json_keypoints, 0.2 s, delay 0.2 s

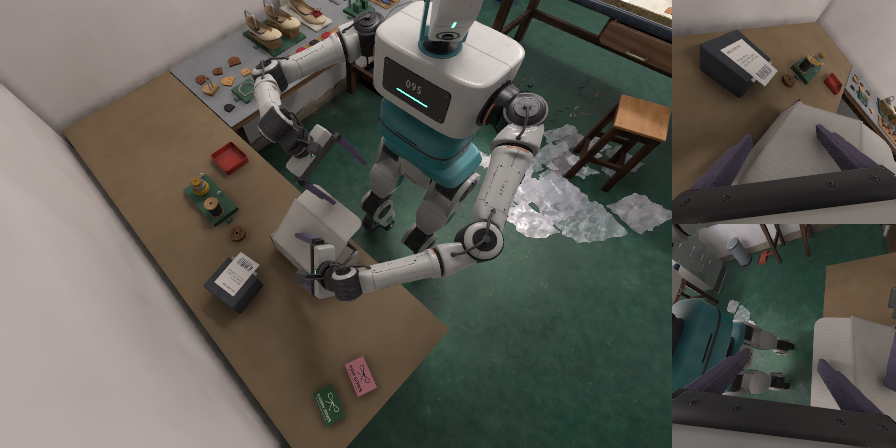R 378 -13 240, -40 42 -82, 90 1 -44, 124. L 592 14 107, 1 -74 -67, -57 -55 61, 116. Base. Camera 738 379 990, -29 -37 -88, -72 69 -5
{"right": {"points": [425.9, -62.5, 338.0, 313.1, -13.1, 271.5, 442.8, -12.1, 208.5]}, "left": {"points": [591.2, 103.1, 186.7, 553.2, -23.6, 147.9, 630.6, 51.2, 65.2]}, "base": [0.0, 0.0, 0.000]}

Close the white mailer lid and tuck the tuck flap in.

{"right": {"points": [408.8, -61.4, 307.7, 294.0, -11.8, 244.9, 421.7, -10.6, 177.9]}, "left": {"points": [591.2, 103.0, 186.5, 553.0, -23.6, 147.6, 630.6, 51.2, 65.0]}, "base": [0.2, 0.0, 0.000]}
